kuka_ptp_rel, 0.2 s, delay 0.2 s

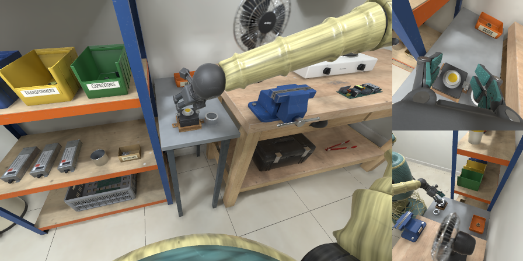R joints 140 45 52 135 63 57 88, 664 -114 111, 73 12 -67, 18 -98 3, 74. Torso joints 415. Base. Camera 131 -20 450, 72 -17 -67, -23 -97 0

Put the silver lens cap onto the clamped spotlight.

PTP_REL {A1 1.02, A2 0.67, A3 -1.15, A4 -3.57, A5 12.82, A6 0.59, A7 -21.69}
